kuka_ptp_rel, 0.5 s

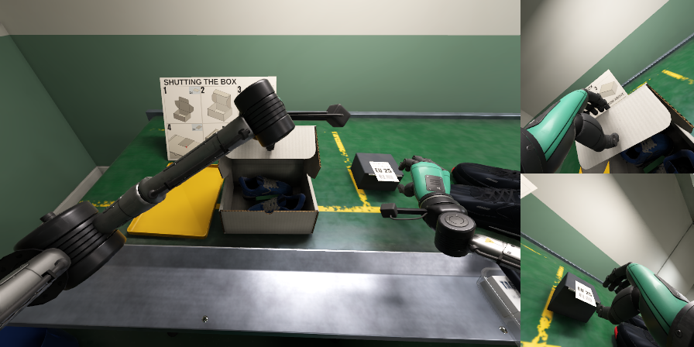R joints 34 76 -56 114 -31 -51 110, 573 -367 123, 71 -16 -68, 66 -15 73, 35, tips 15 22 124, 21 72 125, 4 72 125, -13 73 122, -28 74 109. L joints 64 16 -54 111 5 -96 57, 558 -4 259, 41 1 -91, -91 -3 -41, 52, tips 15 -18 125, 21 -83 126, 4 -87 125, -13 -88 122, -27 -89 109. Torso joints 254. Base. Head 2 35. Camera 138 3 514, 75 3 -66, 3 -100 0

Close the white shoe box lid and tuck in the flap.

R: PTP_REL {A1 0.09, A2 0.10, A3 0.06, A4 0.12, A5 0.17, A6 0.00, A7 -0.11}
R: GRIP(35.4)
L: PTP_REL {A1 -5.90, A2 4.09, A3 -6.66, A4 7.02, A5 -8.47, A6 1.21, A7 6.26}
L: GRIP(52.3)
L: SET_thumb({thumb_x -1.7, thumb_y 15.9, thumb_z 0.6})
L: SET_index({index_x -0.2, index_y 1.6, index_z -0.4})
L: SET_middle({middle_x 0.0, middle_y 5.8, middle_z -0.2})
L: SET_ring({ring_x 0.0, ring_y 7.2, ring_z 0.0})
L: SET_little({little_x 0.0, little_y 4.5, little_z 0.2})
SET_torso({t1 -0.9})
